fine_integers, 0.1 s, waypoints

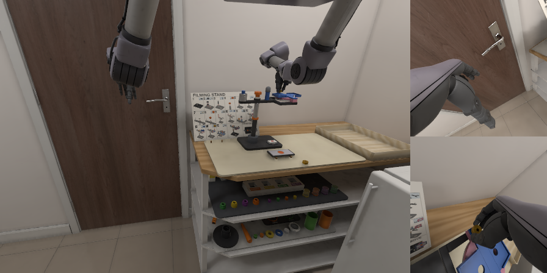R 583 -379 304, 1 1 -100, 56 -83 -1, 18, tips 15 28 124, 22 60 126, 5 62 125, -12 42 56, -28 39 51. L 592 425 272, 0 0 -100, -100 0 0, 96, tips 15 12 123, 26 -105 124, 5 -106 125, -16 -106 122, -40 -102 103. Base. Camera -417 247 471, 91 -18 -38, -19 -98 1
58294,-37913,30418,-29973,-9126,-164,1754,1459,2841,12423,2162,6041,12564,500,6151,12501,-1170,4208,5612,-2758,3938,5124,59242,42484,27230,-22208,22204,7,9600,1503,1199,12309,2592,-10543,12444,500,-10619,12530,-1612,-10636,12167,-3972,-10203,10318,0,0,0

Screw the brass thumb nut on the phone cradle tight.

58144,-37999,30424,-31430,1198,27,380,1657,4308,12024,2067,5196,12285,500,5463,12207,-1147,4134,5653,-2736,3947,5118,59206,42451,27195,-22214,22215,-7,9600,1500,1196,12309,2592,-10541,12444,500,-10617,12531,-1612,-10635,12167,-3972,-10202,10319,0,4,-1
